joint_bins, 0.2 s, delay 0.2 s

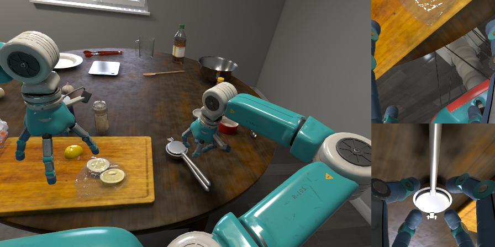R joints 86 97 -76 112 -78 75 147, 440 -412 1032, 23 7 -97, 37 92 15, 41, tips 0 -27 123, 27 0 124, 0 27 123, -27 0 123. L joints 112 21 -62 85 -71 102 3, 351 -52 1130, 0 0 -100, 0 -100 0, 126, tips 0 73 123, 73 0 123, 0 -73 123, -73 0 123. Torso joints 420. Camera -46 -190 1487, 77 -28 -57, -25 -96 13

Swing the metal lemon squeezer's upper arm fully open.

115 131 121 136 116 107 133 84 128 128 128 128 128 128 128 128 128 128 128 128 128 128 128 128 128 128 128 255 128 128 128 128 128 128 128 128 128 128 128 128 128
